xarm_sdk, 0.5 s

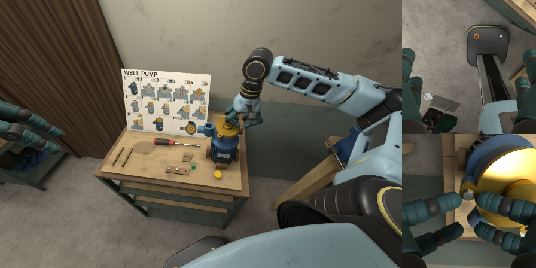R 411 -322 1007, 0 0 -100, 46 89 0, 12, tips 19 -14 109, 19 14 109, -19 13 109, -19 -14 109. L 362 196 1205, 0 0 -100, 0 -100 0, 112, tips 19 66 131, 19 -66 131, -19 -66 131, -19 66 131. Base. Head -24 49. Camera 124 -32 1392, 60 -27 -75, -41 -91 0
right.set_servo_cartesian([411.3, -322.3, 1006.5, 180.0, -0.2, 152.4])
right.set_gripper_position(94)
right.move_thumb(18.6, -14.2, 109.2)
right.move_index(18.6, 14.3, 109.0)
right.move_middle(-18.6, 13.4, 108.8)
right.move_ring(-18.6, -13.8, 108.7)
left.set_servo_cartesian([362.0, 195.7, 1205.4, 180.0, 0.1, 0.1])
left.set_gripper_position(850)
left.move_thumb(18.6, 66.1, 131.0)
left.move_index(18.6, -66.1, 131.0)
left.move_middle(-18.6, -66.1, 131.0)
left.move_ring(-18.6, 66.1, 131.0)
base.move(0.0, 0.0, 0.0)
head.move(-24.1, 48.7)

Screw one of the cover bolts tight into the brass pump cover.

right.set_servo_cartesian([411.5, -322.3, 1005.8, 179.9, -0.2, 153.5])
right.set_gripper_position(14)
right.move_thumb(18.6, -9.2, 109.2)
right.move_index(18.6, 9.3, 109.0)
right.move_middle(-18.6, 8.4, 108.8)
right.move_ring(-18.6, -8.8, 108.7)
left.set_servo_cartesian([361.8, 195.6, 1205.5, 179.9, 0.1, 0.1])
base.move(0.1, 0.0, 0.0)
